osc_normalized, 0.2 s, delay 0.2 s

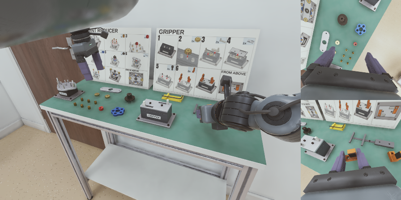R 456 -159 69, 71 38 -59, 46 -89 -1, 36. L 458 291 170, 4 -13 -99, -97 -24 -1, 94. Base. Camera -35 -183 415, 77 36 -52, 39 -92 -5

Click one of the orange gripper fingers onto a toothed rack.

[-0.007, 0.151, 0.053, 0.008, 0.010, 0.219, 1.00, 0.000, 0.000, 0.000, 0.000, 0.000, 0.000, -1.00, 0.000, 0.000, 0.000]
